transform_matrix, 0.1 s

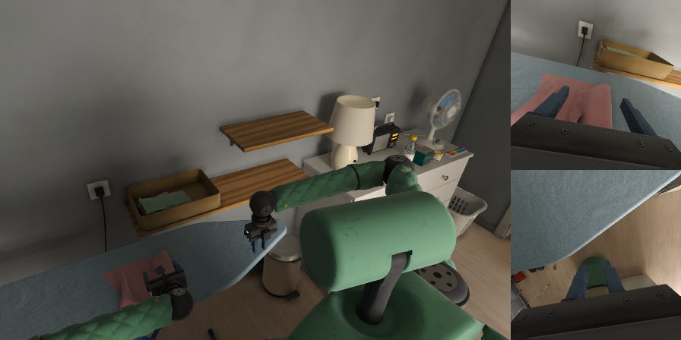R 612 -143 87, 0 0 -100, 0 -100 0, 29. L 699 203 67, 96 0 -28, 0 -100 0, 94. Base. Camera -119 344 975, 72 -45 -53, -50 -86 4
right matrix: 1.000 0.003 0.001 0.612 0.003 -1.000 -0.003 -0.143 0.001 0.003 -1.000 0.087; gripper: 0.029
left matrix: 0.279 -0.002 0.960 0.699 0.002 -1.000 -0.003 0.203 0.960 0.002 -0.279 0.067; gripper: 0.094
base: 0.000 0.000 0.000

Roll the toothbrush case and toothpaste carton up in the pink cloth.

right matrix: 1.000 0.002 0.001 0.612 0.002 -1.000 -0.005 -0.165 0.001 0.005 -1.000 0.085
left matrix: 0.148 -0.003 0.989 0.681 0.000 -1.000 -0.003 0.191 0.989 0.001 -0.148 0.059
